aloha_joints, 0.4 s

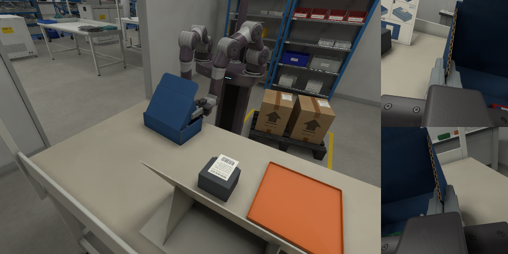R joints -17 60 23 104 20 -96 6, 575 -110 123, 100 -4 0, -4 -100 -6, 6. L joints -17 38 63 73 22 -85 1, 576 115 122, 100 8 0, 8 -100 6, 6. Torso joints 728. Base. Camera 1219 582 592, -67 -49 -56, -61 79 4
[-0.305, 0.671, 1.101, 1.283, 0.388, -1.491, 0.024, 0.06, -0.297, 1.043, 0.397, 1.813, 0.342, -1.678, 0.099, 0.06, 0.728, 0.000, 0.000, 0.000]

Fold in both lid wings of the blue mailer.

[-0.308, 0.675, 1.100, 1.279, 0.390, -1.493, 0.023, 0.00, -0.296, 1.044, 0.397, 1.810, 0.340, -1.677, 0.098, 0.66, 0.728, 0.000, 0.000, 0.000]
